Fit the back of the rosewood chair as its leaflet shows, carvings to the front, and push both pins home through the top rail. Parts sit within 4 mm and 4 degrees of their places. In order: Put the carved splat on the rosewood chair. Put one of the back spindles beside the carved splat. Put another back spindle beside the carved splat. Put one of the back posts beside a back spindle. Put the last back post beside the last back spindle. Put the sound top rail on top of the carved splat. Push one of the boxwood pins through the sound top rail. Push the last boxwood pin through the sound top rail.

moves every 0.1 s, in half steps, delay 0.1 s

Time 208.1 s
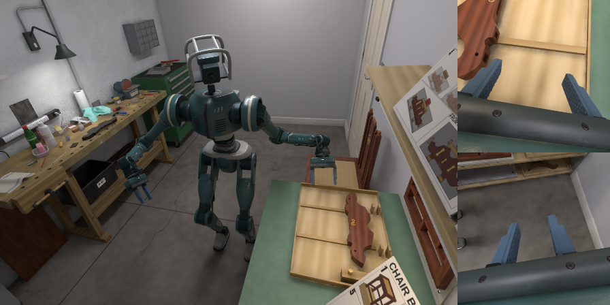C533 R376705477543575450462465414041e351681578 L593707485492571430407519530088e552688579

L505524417523490486500
L509520408526490485500e561500415
L513514407527490487500e564494397
L519506408528490492500
L523500411530490494500
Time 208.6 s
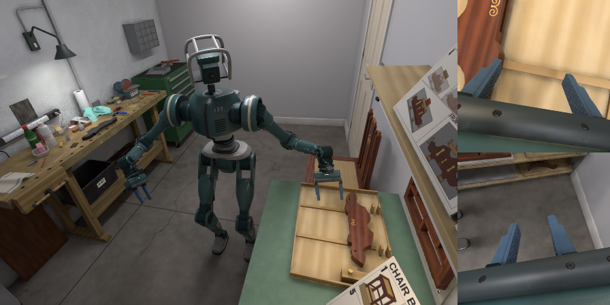C533 R376705477543575450462465414041e351681578 L595713463505584446407523528088e567688559

L526494414533492499500
L531490419534494503500
L535482428534496505500
L538478443533498507500
L538474463529500508500
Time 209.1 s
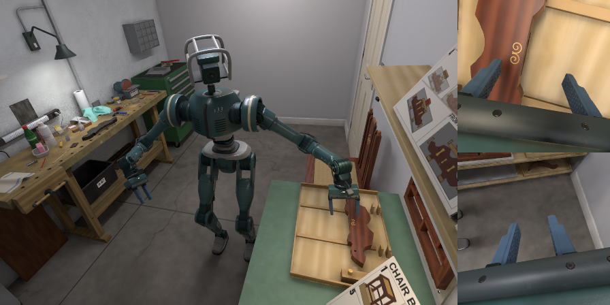C533 R376705477543575450462465414041e351681578 L602711440507597475405514528088e583672525

L537474477523502509500
L537474487519502506500e499442436
L535476497516502503500e496454448
L528480502512500502500
L514490501506500501500
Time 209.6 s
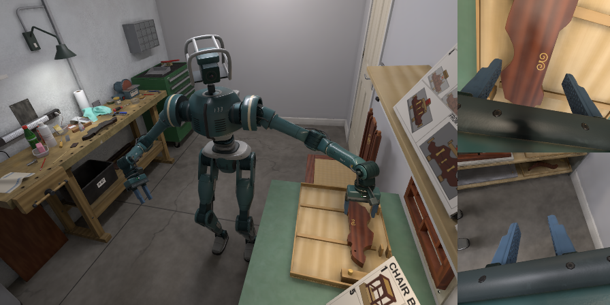C533 R376705477543575450462465414041e351681578 L612705433501600497405501530088e584655504

hold
hold
L496520497
L495540495
L495556493
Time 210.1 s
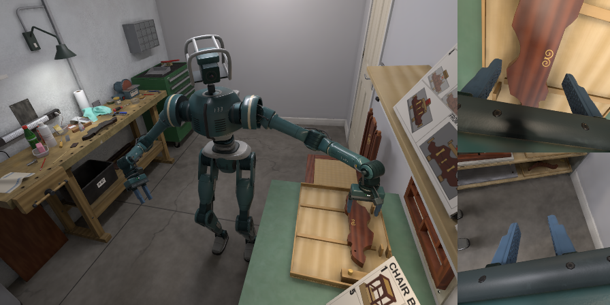C533 R376705477543575450462465414041e351681578 L613705433500600500405500531088e583654502

L495560493500500502500
L495550495
L498534498
L500516500
hold
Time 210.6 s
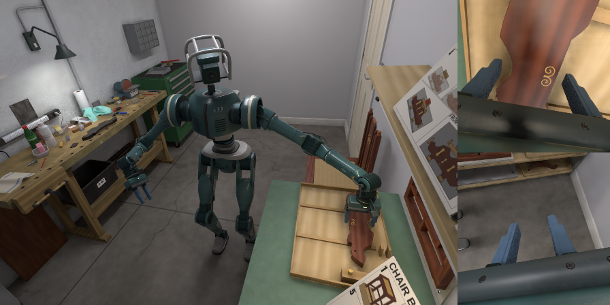C533 R376705477543575450462465414041e351681578 L612718432499600500405499531088e579658499

L500500500
L500500500500500500460
L500500500500500500460
L500500500500500500460
L500500500500500500460
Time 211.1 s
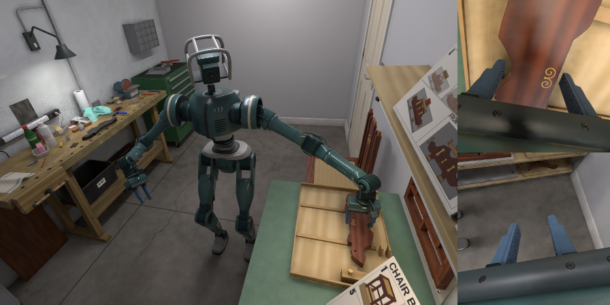C533 R376705477543575450462465414041e351681578 L612719432499600500405499531075e579659499

L500500500500500500460
L500500500500500500490
L500500500500500500490
L500500500500500500490
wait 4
L500476500
L502452502
L506422511499500496500
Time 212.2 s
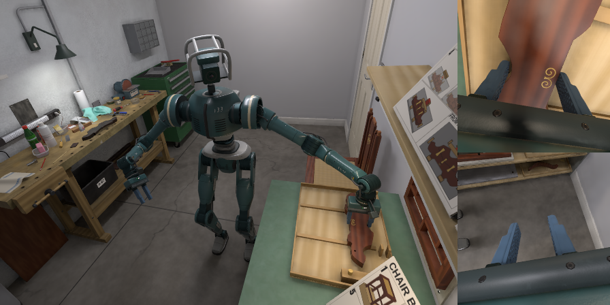C533 R376705477543575450462465414041e351681578 L612718432499600500405499531068e580658500

L509408524500500492500e531474537
L515424538500500488500e529486547
L518452549501500486500e523504554
L519466555501502486500e518514559
L523466566499504484500e513524564
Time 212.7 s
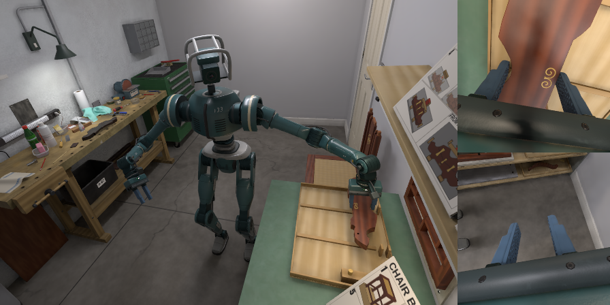C533 R376705477543575450462465414041e351681578 L616700440508600500405507531068e587654510

L527464575498504481500
L531464586496504479500e506534581
L532464592495504476500e507520595
L533464597495504474500e504514601
L535462597493506474500e492522596
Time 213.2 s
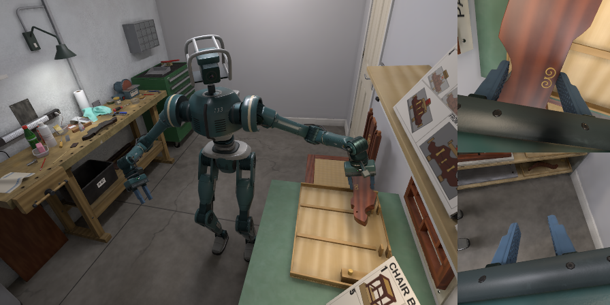C533 R376705477543575450462465414041e351681578 L624691461526597496409526533068e589662531

L537462598491506474500
L537462598491504474500
L535464597489504475500
L535464597487504475500
L535462597487504473500
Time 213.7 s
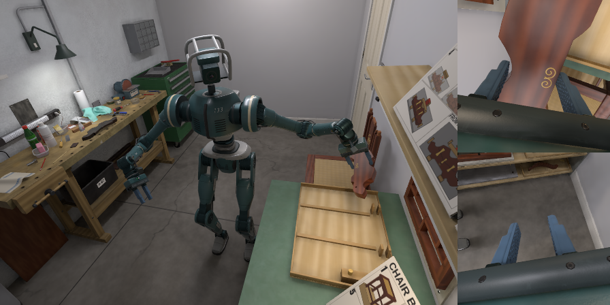C533 R376705477543575450462465414041e351681578 L634681487548587485420550534068e584669557

L535462597488504471500
L535460597488502471500
L535460597487502473500e439526559
L533460595485502472500e436526550
L533462595484500470500e435524546
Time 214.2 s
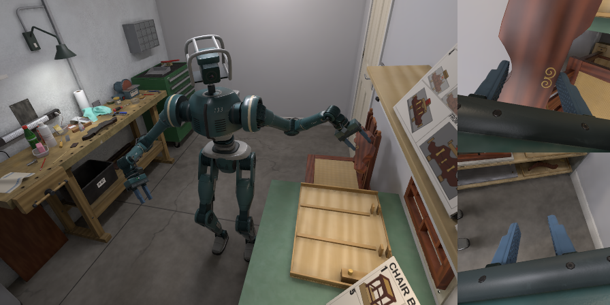C533 R376705477543575450462465414041e351681578 L644670514567569474438572530068e570675577

L535460597484498470500e439520538
L537460598484498470500e445518529
L537462598486496469500e450516522
L538462600484494468500e456516515
L539460598485494466500e465512511
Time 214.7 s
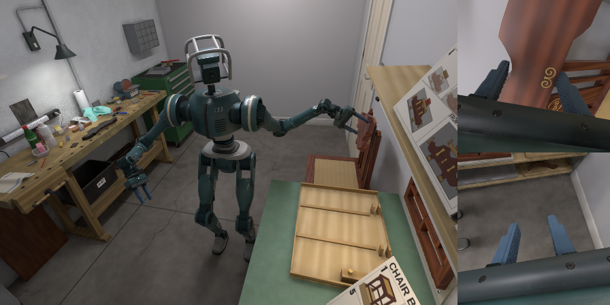C533 R376705477543575450462465414041e351681578 L653660540583544466460590518068e554680587

L539462598485492466500e474510507
L539464598487492467500e483508503
L541466596487492467500
L536470583488492469500
L526478561493492476500
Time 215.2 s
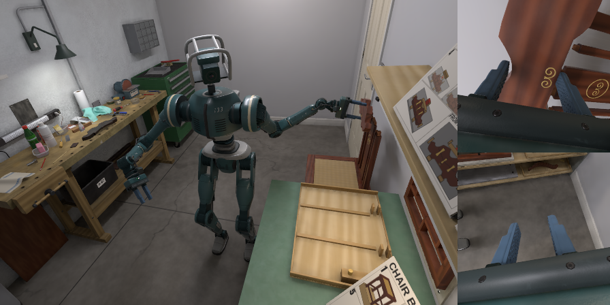C533 R376705477543575450462465414041e351681578 L664651567593512467489599504068e548682589

L515486536497496487500
L507492514497498493500
hold
L498496498
hold
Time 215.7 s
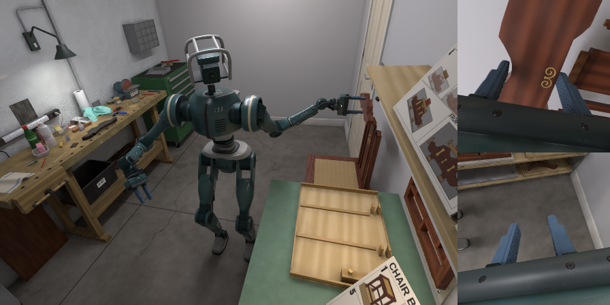C533 R376705477543575450462465414041e351681578 L669649576595500470500600500068e549681589

L507500495
L524506491
L546514485502500498500
L563522482504498499500
L559526484e545496471
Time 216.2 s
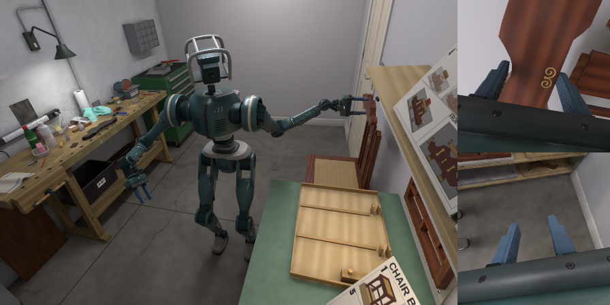C533 R376705477543575450462465414041e351681578 L674650574595500470500600501068e553680588

L533530490
L511524496
L502510498
hold
hold
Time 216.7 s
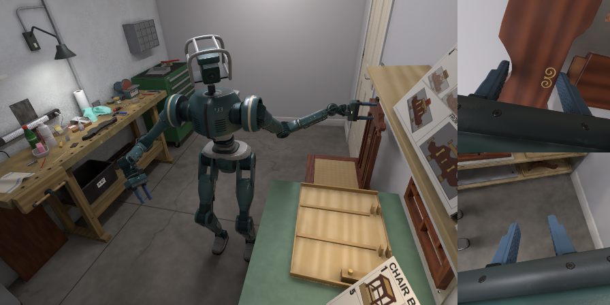C533 R376705477543575450462465414041e351681578 L683657572596501471500600502068e559680583

hold
hold
hold
L498496502
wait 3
L498498500499500496500
L500500500499498496500
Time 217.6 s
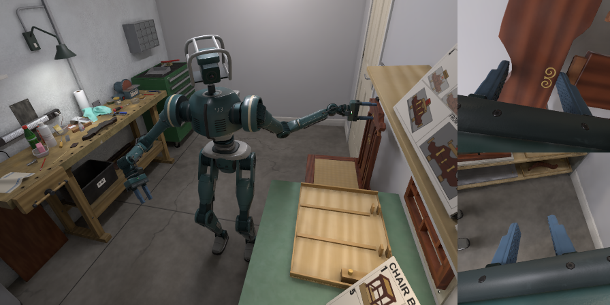C533 R376705477543575450462465414041e351681578 L683657572596501471500600502068e559680583

L500506502
L500508500
L500508500
L498506500
L498506500
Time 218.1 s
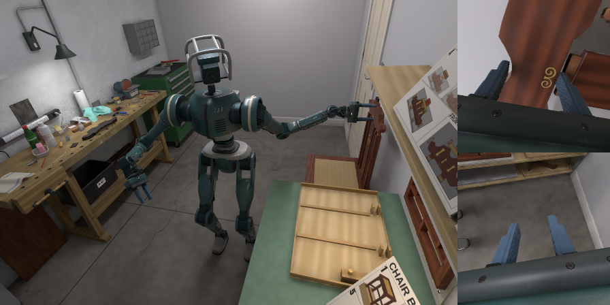C533 R376705477543575450462465414041e351681578 L683659573596500472501600502068e559682582

L498508500
L500508500
L500508500
L498508500
L498508500
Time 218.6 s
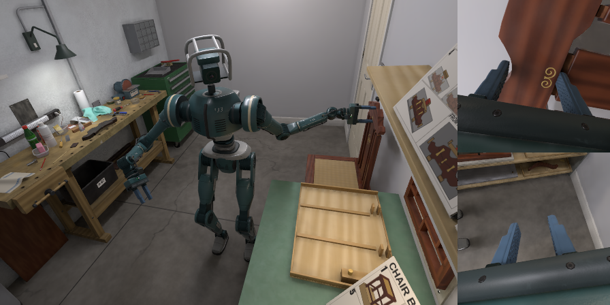C533 R376705477543575450462465414041e351681578 L683662573596500472501600501068e558683581

L500508500
L500508500
L498508500
L498508500
L500510500
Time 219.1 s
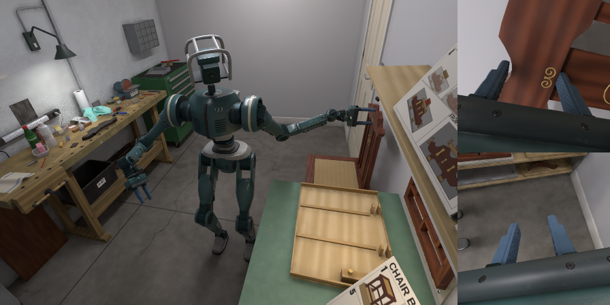C533 R376705477543575450462465414041e351681578 L683665573596499472501600501068e558684580

L500512500
hold
hold
L502500500500500500500
hold
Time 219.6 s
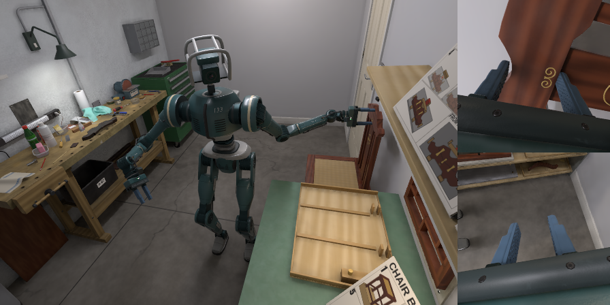C533 R376705477543575450462465414041e351681578 L682665573596498472502600500068e558684579

hold
hold
L500498500
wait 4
L500500500500500500514
hold
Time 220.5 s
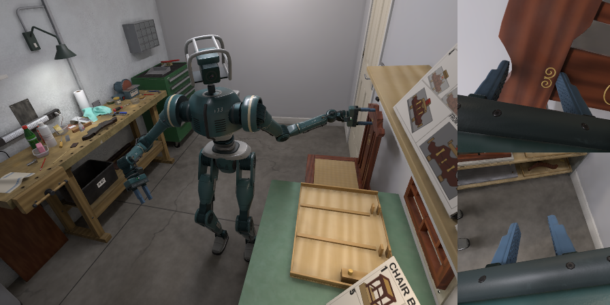C533 R376705477543575450462465414041e351681578 L683665573596498472502600501068e558684580

hold
hold
hold
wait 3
L500502498502500502500
hold
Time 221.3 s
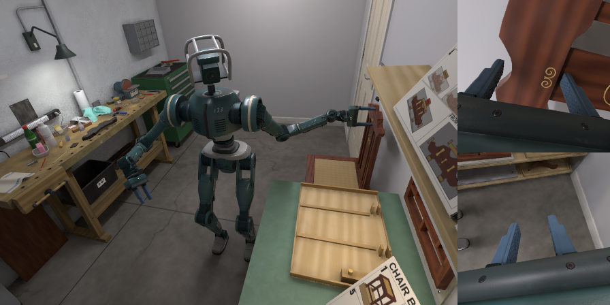C533 R376705477543575450462465414041e351681578 L683665573596498472502600501082e558684580

L500502500
hold
hold
L478506508
L453514509502500500500
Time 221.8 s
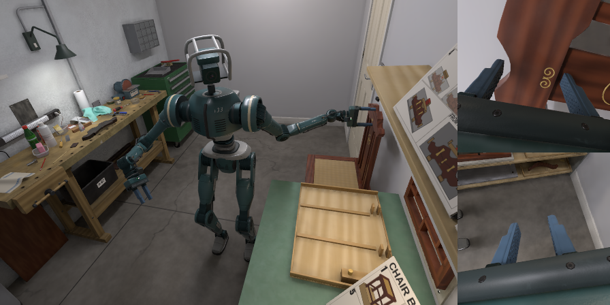C533 R376705477543575450462465414041e351681578 L683666572596500472501600501082e558684580

L433514486513508499500
L424510453524516495500e436524511
L423510427528520494500e442522506
L431514410531522496460e452516504
L438516403533522497460
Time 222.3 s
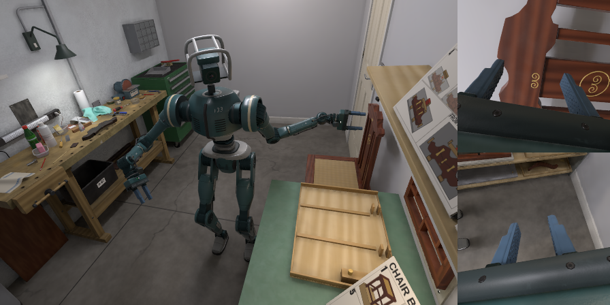C533 R376705477543575450462465414041e351681578 L666669565593502463504599515082e543689584

L445520403531522496460
L447522399531522498466
L449524400533522499500e489508496
L453526400533522499500
L458528406531520500500
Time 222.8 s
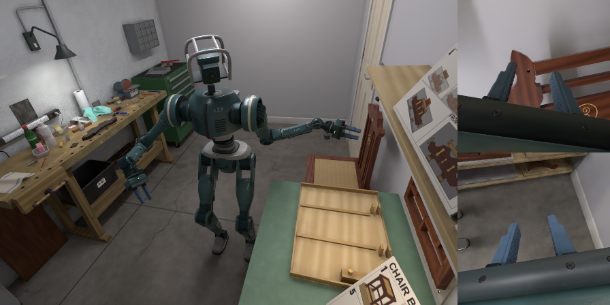C533 R376705477543575450462465414041e351681578 L651675538584514448512590543045e536692584

L468520426522516501500
L478514448516510501500
L489508473508506500500
hold
hold
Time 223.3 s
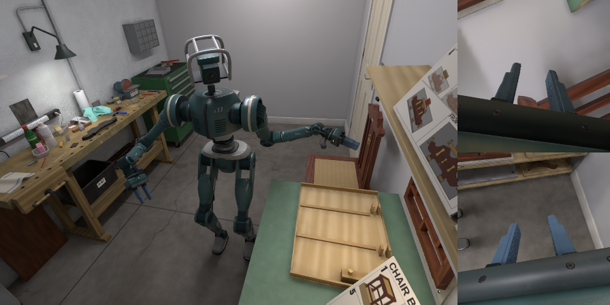C533 R376705477543575450462465414041e351681578 L643680521578524442518580557038e537693582

hold
B501500499
B508500489
B520499472
B533497455
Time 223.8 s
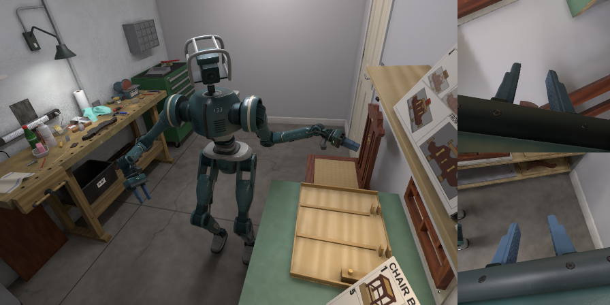C533 R373704478542575449460465415041e351681578 L642680516576524440519580557038e537692581

B540496446
B540497445
B534498453
B523499468
hold
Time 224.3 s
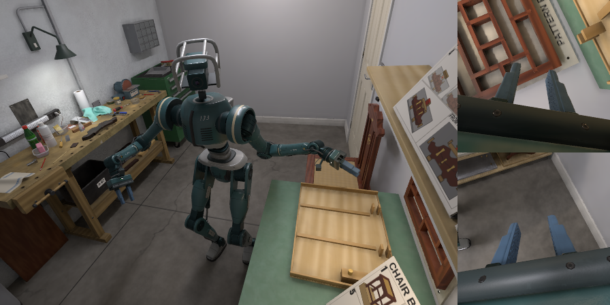C533 R350705478532575442445465424041e346681582 L621680466564524427529580552038e530693550

hold
hold
hold
hold
hold
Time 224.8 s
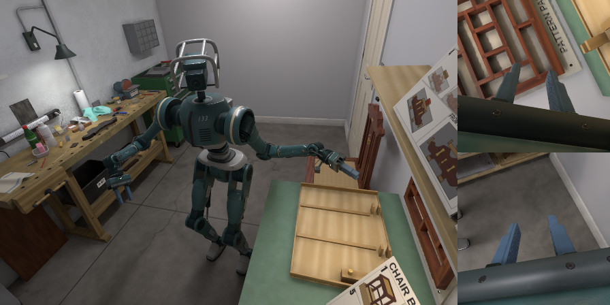C533 R349705479532575442444465425041e346681583 L619680464563524426530580552038e529692547

L500502498
L494508480506504498500
L486516458514508494500
L477526432522512492500
L471532412528516490500
L469534402532518490500e539506448
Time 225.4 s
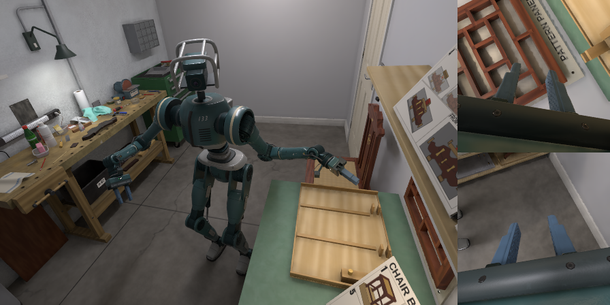C533 R349705479532575442444465425041e346681583 L617683456560529425536574557038e532693544

L469536402534518490500e543504442
L471534400532518492500e547498437
L471532400532518494500e551492433
L471530398534518492500e553486427
L471530400534516492500e553480421
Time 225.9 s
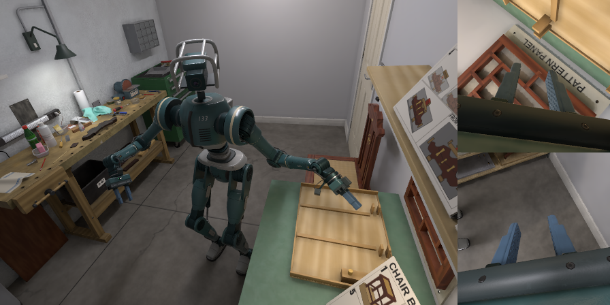C533 R349705479532575442444465425041e346681583 L609693429550547427552551569038e543693527

L471528400534516494500e551474415
L473526400534516494500e547466407
L471520400534516494500e547456403
L471516400534514492500e557430407
L469512402534512492500e561406405
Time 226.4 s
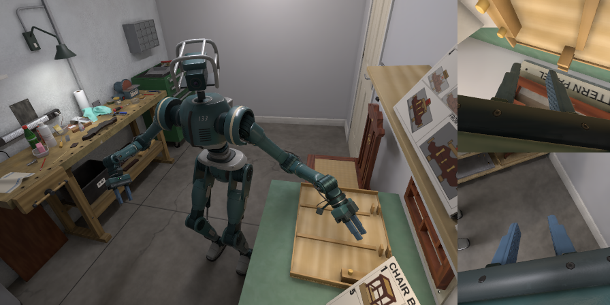C533 R349705479531575442444465425041e346681583 L601700401544565438566524572038e557685503

L471508412532512492500e541408402
L477500434524510494500
L486496458516506496500
L492498480
L498498494502502500500
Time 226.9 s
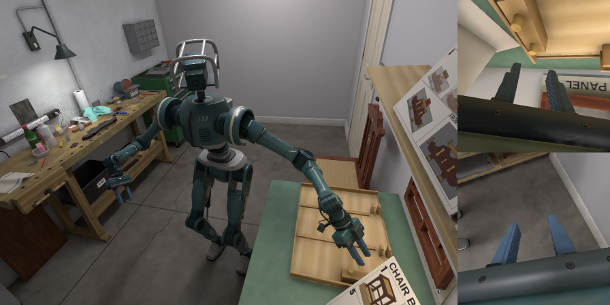C533 R349705479532575442444465425041e346681583 L594702380544576452573501568038e565666481

L498500500
hold
hold
hold
L510516490e502488490
L518534480e504476478
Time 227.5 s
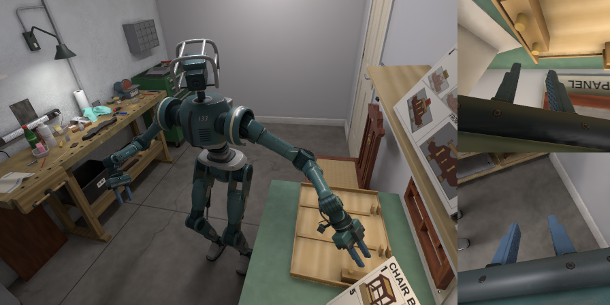C533 R349705479532575442444465425041e346681583 L594702379544576453574500568038e565665480

L526546476500498500500
L528550476
L520544480
L512534488
L506520494
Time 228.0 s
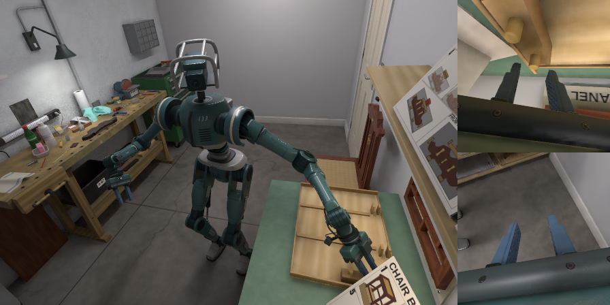C533 R349705479532575442444465425041e346681583 L599713374544577453573500568038e563662473

hold
hold
L498500500500500500462
hold
hold
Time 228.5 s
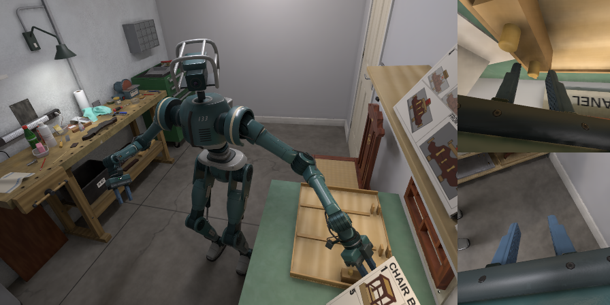C533 R349705479532575442444465425041e346681583 L600716373544577453573500568032e562663471

hold
hold
hold
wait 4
L502500504
hold
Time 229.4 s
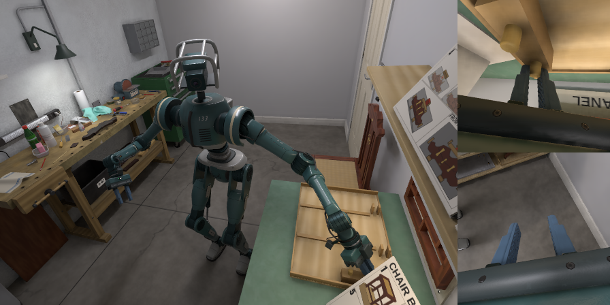C533 R349705479532575442444465425041e346681583 L600716373544577453573500568013e562663471

hold
L502478502
L502454506
L506438514494492504500e518486520
L510442528490482508500e516500532
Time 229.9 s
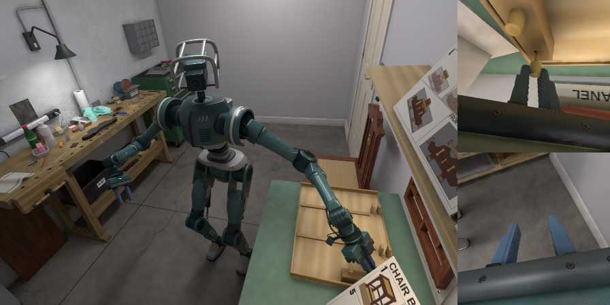C533 R349705479532575442444465425041e346681583 L600709373544576452573501569013e564661473

L512460542484476512500
L517474550480472514500
L521484556480470514500
L521486558480470514500
L521488560478470514500
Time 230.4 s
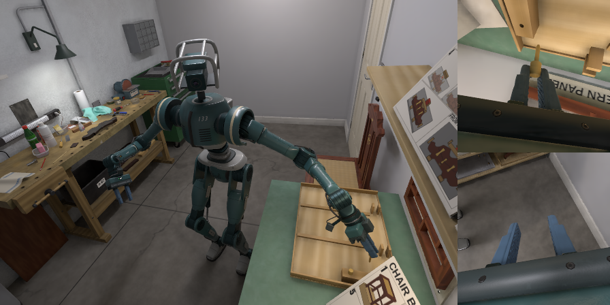C533 R349705479532575442444465425041e346681583 L605700386546574451553521582013e567665485

L523488562478472514500
L523490562480472514500e499520554
L521490562480470514500
L519490562480470514500
L521490562478472514500
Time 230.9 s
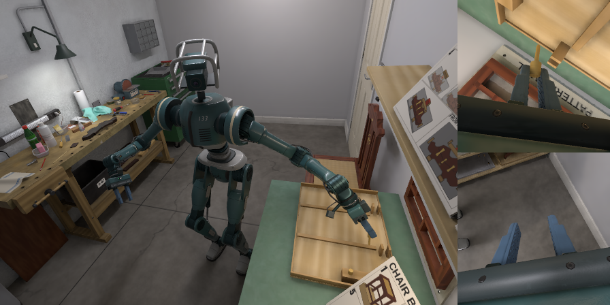C533 R349705479532575442444465425041e346681583 L611697403550571450525543587013e566674500

L523490562478472514500
L521492564480472514500
L521490564480472516500
L521490564478472514500e470530530
L521490564478472514500e468532526
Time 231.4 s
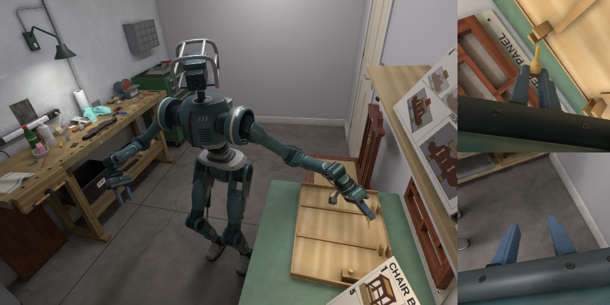C533 R349705479532575442444465425041e346681583 L617694421554568450495562579013e560681512

L521490564478472514500
L521490564478472514500
L521490564478472514500
L521490564478472514500
L521490566478472514500e474520510
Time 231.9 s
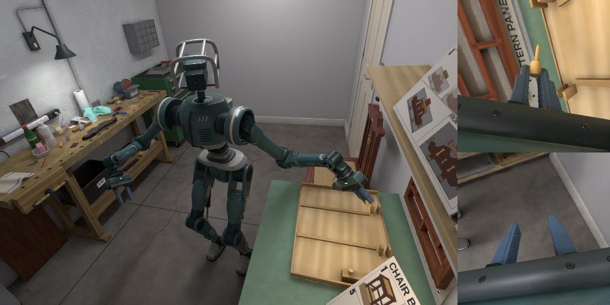C533 R349705479532575442444465425041e346681583 L622691439558565451467574559013e553688519

L521490566478470514500e474518508
L521488566478472514500e478514508
L521488566480472514500e480512506
L521490566478472514500e482512504
L521490566478472514500e484510504
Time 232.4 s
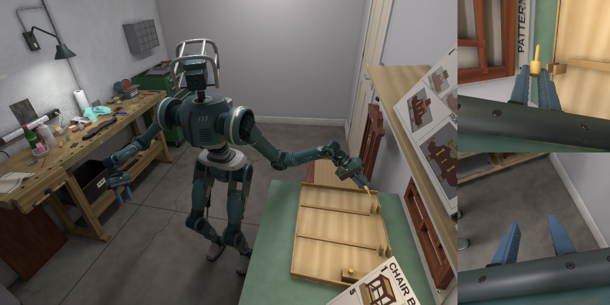C533 R349705479532575442444465425041e346681583 L628688457562564454445577532013e546693522

L521490568478472514500e486508502
L521488566478472512500
L521488566478472512500
L521488566478472514500
L521490566478472514500e498504496
